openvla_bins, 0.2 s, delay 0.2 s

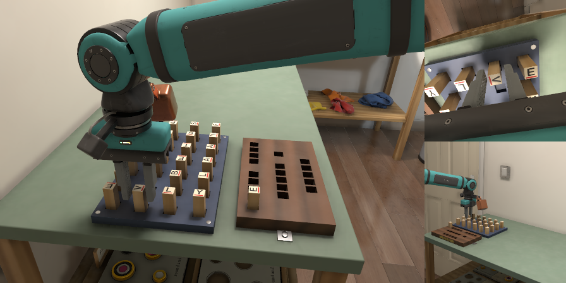R -121 83 542, 0 87 49, -99 -6 10, 30. Camera 371, 1 -87 -49

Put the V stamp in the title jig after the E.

128 128 128 128 128 129 4
